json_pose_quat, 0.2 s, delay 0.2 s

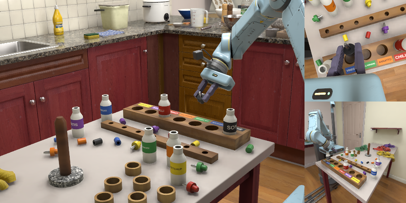R 555 -233 146, 17 71 -69, 99 -12 12, 24. Camera -103 737 506, 63 -72 -31, -76 -65 -3
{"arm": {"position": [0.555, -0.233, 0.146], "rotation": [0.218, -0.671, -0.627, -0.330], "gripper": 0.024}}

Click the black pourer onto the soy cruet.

{"arm": {"position": [0.492, -0.254, 0.157], "rotation": [0.326, -0.642, -0.556, -0.416], "gripper": 0.000}}
